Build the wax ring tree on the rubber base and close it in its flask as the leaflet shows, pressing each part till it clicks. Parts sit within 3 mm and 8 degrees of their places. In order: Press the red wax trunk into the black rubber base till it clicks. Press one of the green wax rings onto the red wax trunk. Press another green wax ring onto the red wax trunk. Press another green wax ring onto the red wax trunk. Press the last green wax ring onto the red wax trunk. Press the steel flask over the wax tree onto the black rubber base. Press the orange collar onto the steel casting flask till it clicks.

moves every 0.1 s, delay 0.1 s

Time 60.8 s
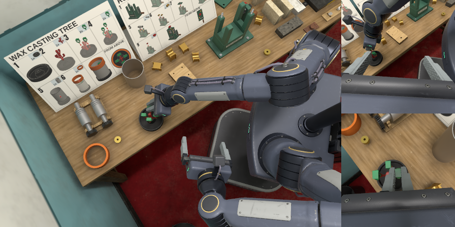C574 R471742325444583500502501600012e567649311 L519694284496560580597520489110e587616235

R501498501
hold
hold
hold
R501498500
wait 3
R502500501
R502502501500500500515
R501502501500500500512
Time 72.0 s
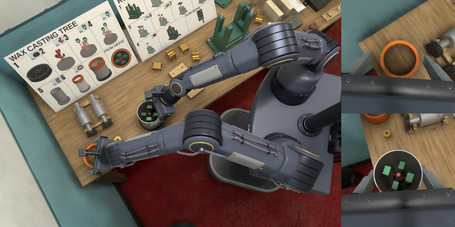C574 R471743319444580479464500593089e559640333 L418753279441581505509500600110e515659284

L497514504
L497515504
L499517504
L499515502501500501500
L501512500
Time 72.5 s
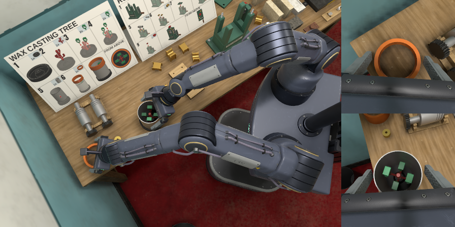C574 R471744319444580479464500593110e558640334 L416761281442581505509500600110e513665285

L501508500
L501504500
hold
hold
L502498501500500500460
L502498501500500500460
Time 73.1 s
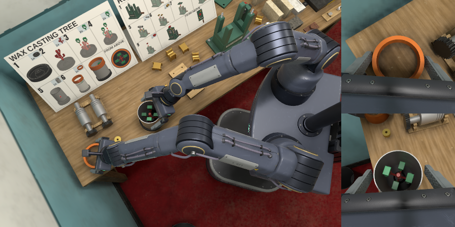C574 R471744319444580479464500593110e558640334 L416765281441581506509500600110e511668283

L501499501499500500460
L501499500
L501499500500500500460
L501499500500500500490
L501499500500500500490
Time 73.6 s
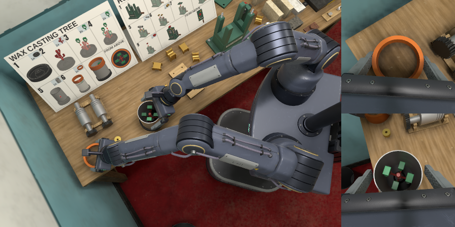C574 R471744319444580479464500593110e558640334 L416765281441581506510500600099e511668284

L502499500500500500490e499501499
Le498500495
Le498500494
R501495500 L501493500
R501488500 L501485500
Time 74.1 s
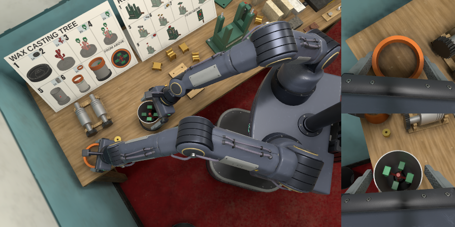C574 R471744319444580479464500593110e558640334 L416765281441581506510500600099e511667282

R501477500 L501470501
R502469501 L502459501
R501461503 L503449502
R499455505 L506444505
R498452508 L517450512
